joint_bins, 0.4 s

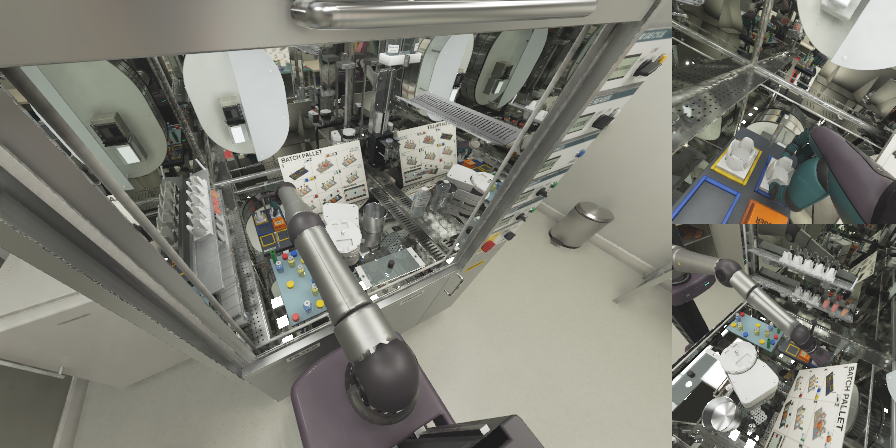R joints -4 83 -17 27 43 31 -17, 871 58 49, 9 22 -97, 100 -1 9, 21, tips 15 22 125, 15 72 125, 6 45 63, -11 43 56, -22 41 51. Torso joints 747. Base. Camera 18 120 784, 63 -29 -72, -42 -91 0

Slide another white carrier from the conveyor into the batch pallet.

128 129 128 127 128 128 129 17 128 128 128 128 128 128 128 128 128 128 128 128 128 128 128 128 128 128 128
